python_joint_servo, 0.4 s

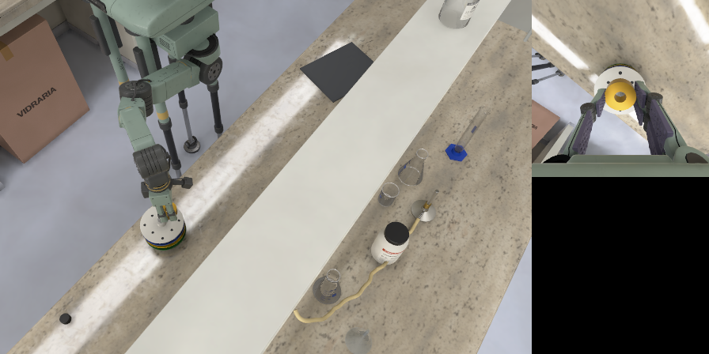R joints 84 112 -78 56 -77 112 -74, 584 -487 1057, 0 0 -100, 77 -64 0, 44. Torso joints 598. Base. Camera 1168 -764 2219, -33 40 -86, 75 66 2
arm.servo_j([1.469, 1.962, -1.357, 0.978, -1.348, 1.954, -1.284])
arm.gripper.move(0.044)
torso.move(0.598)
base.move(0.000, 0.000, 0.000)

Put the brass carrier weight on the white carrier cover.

arm.servo_j([1.511, 1.938, -1.368, 0.975, -1.367, 1.934, -1.340])
arm.gripper.move(0.038)
